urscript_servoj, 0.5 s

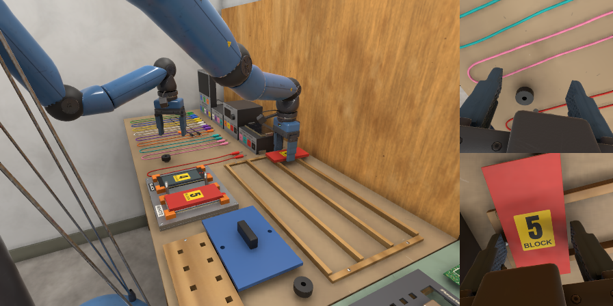R joints 9 44 34 0 -78 32, 653 -309 14, 0 0 -100, -66 -75 0, 77. L joints -17 18 89 0 -107 38, 520 80 76, 0 0 -100, 35 -94 0, 76. Torso joints 688. Base. Camera -176 -556 405, 79 45 -42, 48 -88 -2
servoj([0.1604, 0.7653, 0.5881, -0.0016, -1.3536, 0.5582]) # right
rq_move(47) # right
servoj([-0.2998, 0.3056, 1.5581, -0.0019, -1.8605, 0.6603]) # left
rq_move(48) # left
set_torso([0.688])
set_base([0.000, 0.000, 0.0000])

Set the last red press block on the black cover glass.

servoj([0.1596, 0.7644, 0.5881, -0.0016, -1.3532, 0.5590]) # right
rq_move(99) # right
set_base([0.000, 0.000, -0.0002])
